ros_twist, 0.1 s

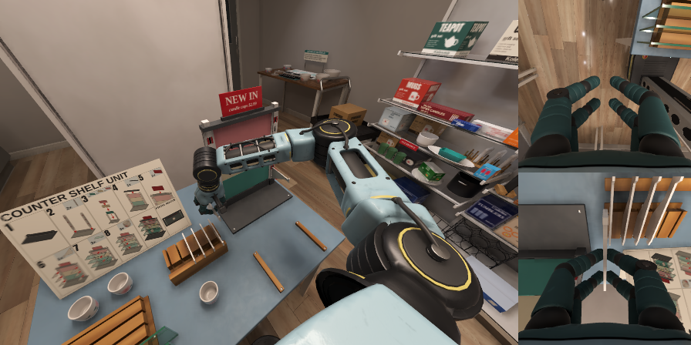R 516 -172 913, 26 1 -96, 5 100 2, 0, tips 19 -6 130, 19 7 130, -19 7 131, -19 -7 130. L 204 500 983, 0 0 -100, 0 -100 0, 12, tips 19 15 131, 19 -14 131, -19 -14 131, -19 14 131. Base. Head -40 40. Camera 117 -54 1386, 59 -49 -64, -64 -77 0

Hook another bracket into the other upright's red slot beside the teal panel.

right_twist: {linear: {x: 0.019, y: -0.171, z: -0.113}, angular: {x: -0.08, y: 0.06, z: -0.08}}
right_gripper: {position: 0.000}
right_thumb: {thumb_x: 0.000, thumb_y: 0.000, thumb_z: 0.000}
right_index: {index_x: 0.000, index_y: 0.000, index_z: 0.000}
right_middle: {middle_x: 0.000, middle_y: 0.000, middle_z: 0.000}
right_ring: {ring_x: 0.000, ring_y: 0.000, ring_z: 0.000}
left_twist: {linear: {x: 0.000, y: 0.000, z: 0.000}, angular: {x: 0.00, y: 0.00, z: 0.00}}
left_gripper: {position: 0.013}
left_thumb: {thumb_x: 0.000, thumb_y: 0.000, thumb_z: 0.000}
left_index: {index_x: 0.000, index_y: 0.000, index_z: 0.000}
left_middle: {middle_x: 0.000, middle_y: 0.000, middle_z: 0.000}
left_ring: {ring_x: 0.000, ring_y: 0.000, ring_z: 0.000}
cmd_vel: {linear: {x: 0.000, y: 0.000}, angular: {z: 0.00}}
head: {pan: 0.00, tilt: 0.00}
